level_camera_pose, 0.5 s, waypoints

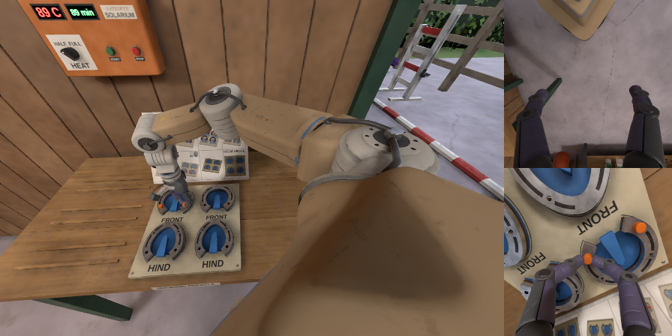R -247 553 384, 0 100 1, -85 -1 53, 9, tips 0 -13 145, 0 13 146. L -413 517 -183, 0 100 0, 10 0 -100, 126, tips 0 74 147, 0 -73 147. Base. Head -56 44. Camera 613, 0 70 72, 100 0 0
R438638346500600501415499553009t500500500i500500500 L397629204500600500510500400126t500500500i500500500 B500500500 E500500

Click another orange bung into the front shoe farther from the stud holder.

R438640346500600501415499553000t500517492i500475488
